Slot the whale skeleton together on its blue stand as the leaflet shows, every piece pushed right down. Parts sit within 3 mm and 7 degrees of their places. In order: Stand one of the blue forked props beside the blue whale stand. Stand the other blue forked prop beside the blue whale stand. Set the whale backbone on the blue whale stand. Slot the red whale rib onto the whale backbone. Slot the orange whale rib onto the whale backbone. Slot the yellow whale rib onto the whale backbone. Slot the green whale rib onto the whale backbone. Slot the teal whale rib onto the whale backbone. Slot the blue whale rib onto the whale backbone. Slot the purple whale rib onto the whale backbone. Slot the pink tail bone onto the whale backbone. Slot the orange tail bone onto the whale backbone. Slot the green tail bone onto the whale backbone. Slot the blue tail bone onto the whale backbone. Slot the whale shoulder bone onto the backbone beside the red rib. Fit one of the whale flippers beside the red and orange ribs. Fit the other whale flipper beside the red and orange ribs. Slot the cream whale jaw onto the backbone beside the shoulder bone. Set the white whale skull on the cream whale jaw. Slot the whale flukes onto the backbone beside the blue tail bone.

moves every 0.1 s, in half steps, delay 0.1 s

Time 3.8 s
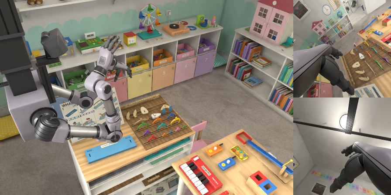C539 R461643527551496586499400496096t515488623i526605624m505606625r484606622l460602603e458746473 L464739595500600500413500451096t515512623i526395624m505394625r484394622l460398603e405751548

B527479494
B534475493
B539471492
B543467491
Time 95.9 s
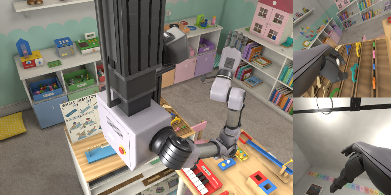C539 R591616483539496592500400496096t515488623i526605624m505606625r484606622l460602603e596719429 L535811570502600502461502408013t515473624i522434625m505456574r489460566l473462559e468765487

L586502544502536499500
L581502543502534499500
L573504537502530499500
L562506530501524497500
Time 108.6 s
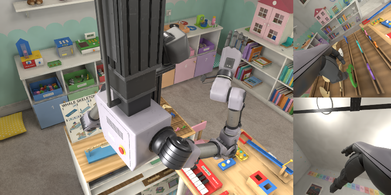C539 R591616483539496592500400496096t515488623i526605624m505606625r484606622l460602603e596719429 L499815569504600502428504431013t515473624i522433625m505456574r489460566l473463559e420752498

L494520502
L498524501
L502524499502500499500
L502520499
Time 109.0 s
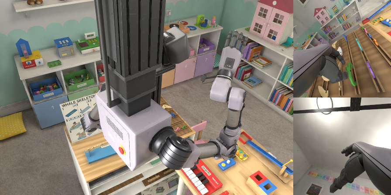C539 R591616483539496592500400496096t515488623i526605624m505606625r484606622l460602603e596719429 L498819569504600502428504431013t515473624i522433625m505456574r489460566l473463559e421753497

L500514500
L501506502
hold
hold
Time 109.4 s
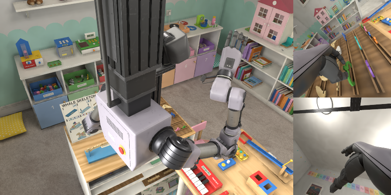C539 R591616483539496592500400496096t515488623i526605624m505606625r484606622l460602603e596719429 L498822570504600503428505431013t515473624i522433625m505456574r489460566l473463559e423754496

hold
Lt500496500i500503500
hold
Li500503500
Lt500497500i500503500
Lt500497500i500503500
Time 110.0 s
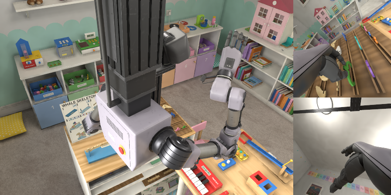C539 R591616483539496592500400496096t515488623i526605624m505606625r484606622l460602603e596719429 L498822570504600503428505431008t515470624i522436625m505456574r489460566l473463559e423754496

Lt500497500i500503500
Lt500497500i500503500
Lt500497500i500503500
Lt500497500i500504500
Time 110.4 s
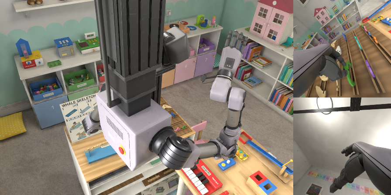C539 R591616483539496592500400496096t515488623i526605624m505606625r484606622l460602603e596719429 L498822570504600503428505431003t515466624i522440625m505456574r489460566l473463559e423754496

Lt500498499i500502499
Lt500494498i499506498m500500498r500500498l500500498
Lt501490496i499510496m500500497r500500497
Lt501490497m500500497l500500497
L500498500m500500497r500500497
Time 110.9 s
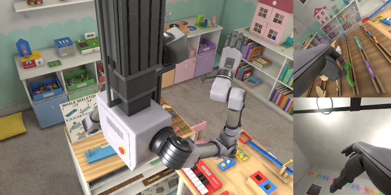C539 R591616483539496592500400496096t515488623i526605624m505606625r484606622l460602603e596719429 L498822570504600503428505431001t515465624i522441625m505456572r489460564l473463558e423754496

L500488500m500500497r500500497l500500498
L500472500m500500497l500500498
L497454499500498500500m500500497r500500497l500500498
L491446492498494501500
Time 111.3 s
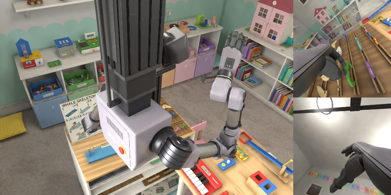C539 R591616483539496592500400496096t515488623i526605624m505606625r484606622l460602603e596719429 L498819570504600503428505431001t514465624i521441625m505456569r489460561l473463555e422753497

L479450481499482503500t503491498m500500497r500499497l500499498
L469460468499470504500
L462468460499464504500m500500497r500499498l500499498
L460468460499464503500
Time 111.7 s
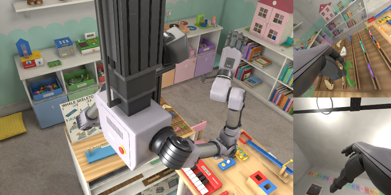C539 R591616483539496592500400496096t515488623i526605624m505606625r484606622l460602603e596719429 L494808566502600503438503422001t515465624i521441625m505456565r488459557l473462553e414748496

L460468460499464503500
L460470460499464504500t502490497m500499499r500498499l500499499
L457470459499464504500
L455470460501464502500
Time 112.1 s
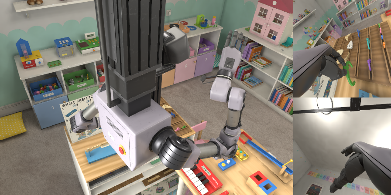C539 R591616483539496592500400496096t515488623i526605624m505606625r484606622l460602603e596719429 L485801557499600502461502408001t515465624i521441625m505456563r488458556l473461552e407745488

L455472460501462502500
L457474459499464503500
L457474457499464503500
L453476458501464502500
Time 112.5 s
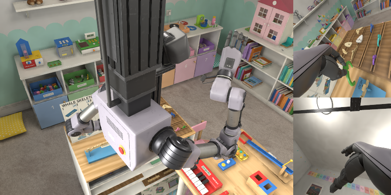C539 R591616482539496592500400496096t515488623i526605624m505606625r484606622l460602603e596719429 L475795548498600502488502401001t515465624i521441625m505455563r488457555l472460551e403743479

L454480456501462502500
L455484458501464502500
L454486456500464500500
L452488457500464500500
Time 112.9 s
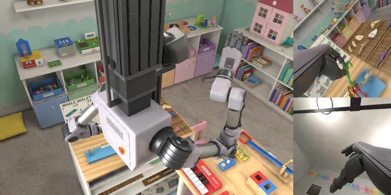C539 R591616483539496592500400496096t515488623i526605624m505606625r484606622l460602603e596719429 L465790539497600502516502401001t515465624i521441625m505455563r488457555l472460551e402741467

L455494458502462499500
L455500460502462499500
L458512461502464499500
L461524464502466499500
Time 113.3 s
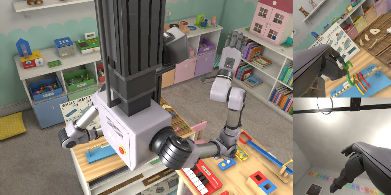C539 R591616482539496592500400496096t515488623i526605624m505606625r484606622l460602603e596719429 L455788530497600502543503410001t515465624i521441625m505455563r488457555l472460551e402738455

L469534468501468497500
L477540476501474497500
L487538485502484499500
L493532492500492500500
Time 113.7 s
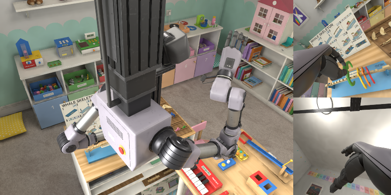C539 R591616482539496592500400496096t515488623i526605624m505606625r484606622l460602603e596719429 L448794523498600503561503421001t515465624i521441625m505455563r488457555l472460551e405736447

L497518499
hold
hold
hold
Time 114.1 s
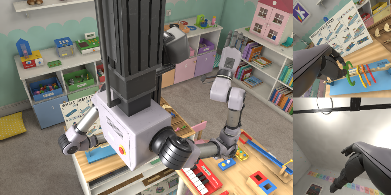C539 R591616483539496592500400496096t515488623i526605624m505606625r484606622l460602603e596719429 L447800522498600503566503425001t515465624i521441625m505455563r488457555l472460551e406737446

L503500501500496500500
L504502501500494500500t503490497l500499499
L506504500500494500500
L504506499501494502500
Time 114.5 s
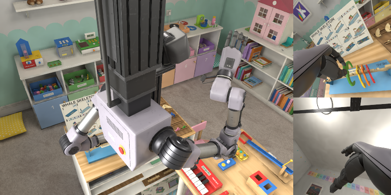C539 R591616483539496592500400496096t515488623i526605624m505606625r484606622l460602603e596719429 L448800522498600503568503426001t515465624i521441625m505455563r488457555l472460551e407738446

L502516499
L503530501
L501540502
L500544500
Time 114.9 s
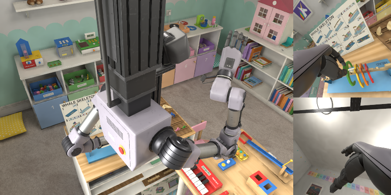C539 R591616483539496592500400496096t515488623i526605624m505606625r484606622l460602603e596719429 L448805522497600503569504428001t515465624i521441625m505455563r488457555l472460550e410740445

L499536498
L500528500
L500524500
L500520500
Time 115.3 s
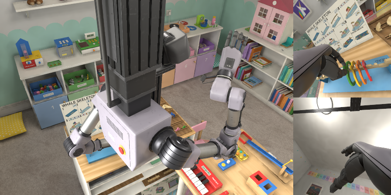C539 R591616483539496592500400496096t515488623i526605624m505606625r484606622l460602603e596719429 L448812522497600503569504428001t515465624i521441625m505455563r488457555l472460550e412742446

L500512500
L500504500
hold
hold
Lt502495499i500505499
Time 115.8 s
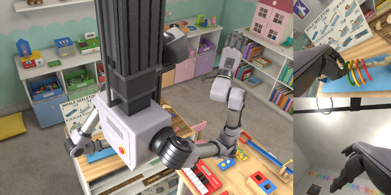C539 R591616483539496592500400496096t515488623i526605624m505606625r484606622l460602603e596719429 L448814522497600503569504428001t515465624i521441625m505455563r488457555l472460550e413743446

Lt500501500i500501500
Li500499500
Lt500501500
Li500499500
Lt500501500i500499500
Lt500505500i500495500m500500501
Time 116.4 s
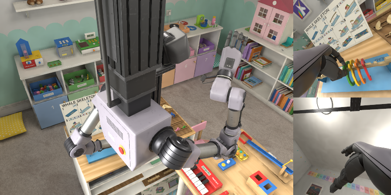C539 R591616483539496592500400496096t515488623i526605624m505606625r484606622l460602603e596719429 L448815522498600503569504428004t515466624i522439625m505455563r488457555l472460550e413743446

Lt500507500i500494500m500501505r500502504l500501504
Lm500500506r500503506l500501505
Lt500503500i500499500m500500506r500502507l500501505
L500492500m500500506r500501506l500501504
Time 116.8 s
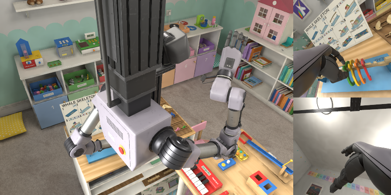C539 R591616483539496592500400496096t515488623i526605624m505606625r484606622l460602603e596719429 L448815522498600503569504428013t515473624i522434625m505456568r488459560l472461554e413743446

L500478500m500501505r500501504l500501504
L508466506500504500500r500501503l500501503
L524464515498512501500l500501502
L542474526497522499500m500500501r500500501
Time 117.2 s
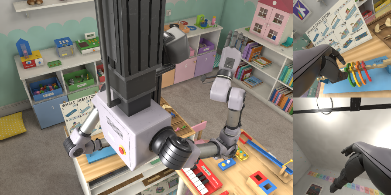C539 R591616483539496592500400496096t515488623i526605624m505606625r484606622l460602603e596719429 L450809523498600503568504426013t515473624i522434625m505457574r489460565l473462559e412742446

L557490534497532499500
L563502539499536498500
L567504539499534498500
L568504541499536498500
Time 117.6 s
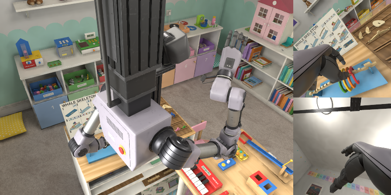C539 R591616483539496592500400496096t515488623i526605624m505606625r484606622l460602603e596719429 L462807530499600502548502413013t515473624i522434625m505457574r489460566l473462559e416747449

L570504540499536498500
L568504541499536498500
L570504540499536498500
L567504539499536498500
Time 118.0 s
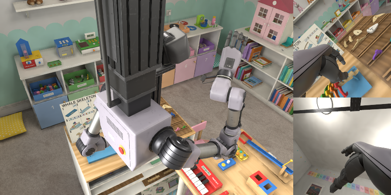C539 R591616483539496592500400496096t515488623i526605624m505606625r484606622l460602603e596719429 L477808539500600501523501403013t515473624i522434625m505457574r489460566l473462559e424754456

L567504537499536498500
L569504537499536498500
L569504537500536500500
L571504538502536499500
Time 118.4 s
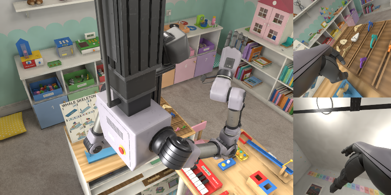C539 R591616483539496592500400496096t515488623i526605624m505606625r484606622l460602603e596719429 L493809547501600500495500400013t515473624i522434625m505457574r489460566l473462559e431759464

L569504537501534497500
L568506535501536497500
L571506536501536497500
L571506536501536497500
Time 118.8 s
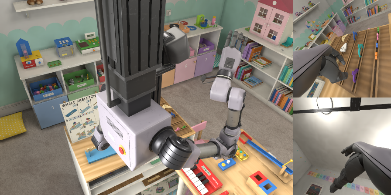C539 R591616483539496592500400496096t515488623i526605624m505606625r484606622l460602603e596719429 L508811555501600501468501405013t515473624i522434625m505457574r489460566l473462559e440763473

L571504536502536499500
L568504535502536499500
L570506534501536497500
L567506533501534497500
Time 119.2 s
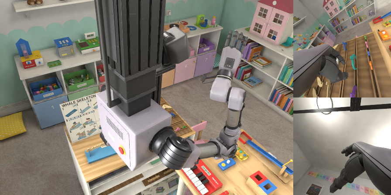C539 R591616483539496592500400496096t515488623i526605624m505606625r484606622l460602603e596719429 L524812563502600502444502417013t515473624i522434625m505457574r489460566l473462559e451765483

L560504529502530499500
L543510522502522499500
L523520512501512497500
L508520504
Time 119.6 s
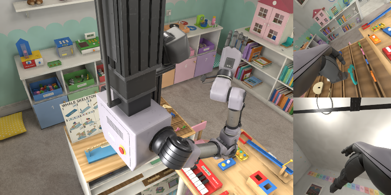C539 R591616483539496592500400496096t515488623i526605624m505606625r484606622l460602603e596719429 L535814569503600502429504430013t515473624i522434625m505457574r489460566l473462559e460764492

L503508501
L500502500500500500500
L500500500
hold
L498504501
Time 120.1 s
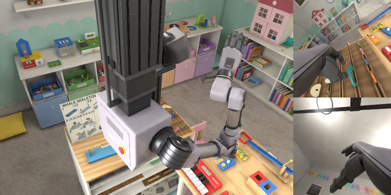C539 R591616483539496592500400496096t515488623i526605624m505606625r484606622l460602603e596719429 L536816569504600502428504431013t515473624i522434625m505457574r489460566l473462559e461764492

L494512502
L494520500
L497524499
L500526500
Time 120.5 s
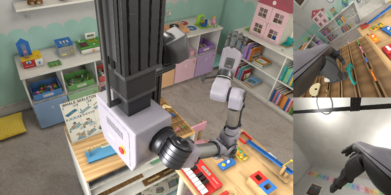C539 R591616483539496592500400496096t515488623i526605624m505606625r484606622l460602603e596719429 L535819569503600502428504431013t515473624i522434625m505457574r489460566l473462559e461764492

L501522502
L501514502
L500506500
hold
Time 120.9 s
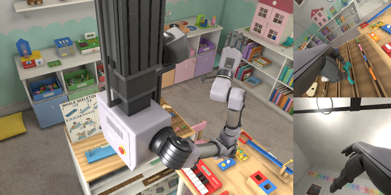C539 R591616483539496592500400496096t515488623i526605624m505606625r484606622l460602603e596719429 L535823570503600502428504431013t515473624i522434625m505457574r489460566l473462559e462764493

hold
Lt500497500i500502500
Lt500495500i500504500
hold
Lt500496500i500504500
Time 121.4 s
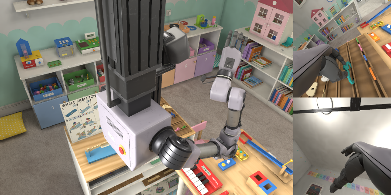C539 R591616483539496592500400496096t515488623i526605624m505606625r484606622l460602603e596719429 L535823569504600502428504431008t515470624i522437625m505457574r489460566l473462559e462764492

Lt500496500i500504500
Lt500496500i500504500
Lt500496500i500504500
Lt501498499i500502499
Lt501494498i500506498m500500498r500500498l500500499
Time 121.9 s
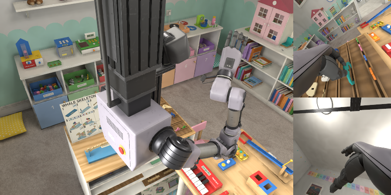C539 R591616483539496592500400496096t515488623i526605624m505606625r484606622l460602603e596719429 L535823569504600502428504431003t515466625i522441626m505457574r489460566l473462559e462764492

Lt501490496i499510496m500500497r500500497l500500497
L500494500t501489497m500500497
L500480500i499511496m500500497r500500497
L497464499500498500500m500500497r500500497l500500498
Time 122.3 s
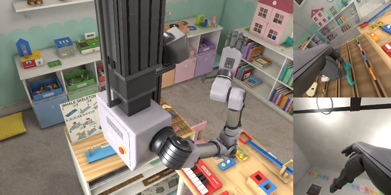C539 R591616483539496592500400496096t515488623i526605624m505606625r484606622l460602603e596719429 L535823569504600502428504431001t514465624i521442625m505457572r489460563l473462557e462764492

L495448497500496500500m500500497l500500498
L479444488500488500500t503490497m500500497r500500497l500500498
L456448474499476498500m500500497l500499498
L437456461497468499500m500500497r500499497l500499498
